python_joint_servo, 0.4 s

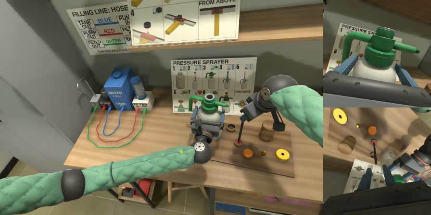R joints 61 70 -76 101 84 -57 -17, 765 -465 243, 26 27 -93, -72 70 0, 32. L joints 31 -9 -64 70 -66 -62 -91, 820 -316 183, 100 -1 1, -1 -100 0, 105. Torso joints 939. Base. Camera 275 -405 842, 59 35 -73, 31 -93 -19
right.servo_j([1.062, 1.218, -1.327, 1.767, 1.458, -0.998, -0.294])
right.gripper.move(0.032)
left.servo_j([0.544, -0.151, -1.110, 1.221, -1.148, -1.075, -1.596])
left.gripper.move(0.105)
torso.move(0.939)
base.move(0.000, 0.000, 0.000)

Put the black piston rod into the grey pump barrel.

right.servo_j([1.049, 1.213, -1.329, 1.754, 1.451, -0.984, -0.284])
left.servo_j([0.543, -0.151, -1.109, 1.221, -1.144, -1.075, -1.598])
left.gripper.move(0.090)
base.move(0.000, 0.000, -0.001)
